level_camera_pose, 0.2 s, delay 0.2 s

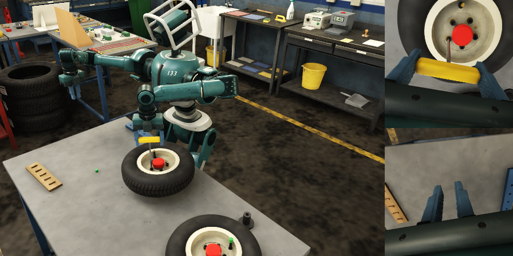R -577 679 1394, 0 100 -1, 65 0 76, 20. L -164 691 1006, 0 100 1, 100 0 7, 84. Base. Camera 922, 0 53 85, 100 -1 0
R356670598500600499565500576020 L459673501500600501600500507084 B500500500

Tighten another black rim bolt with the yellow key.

L459673501499600500555500583075
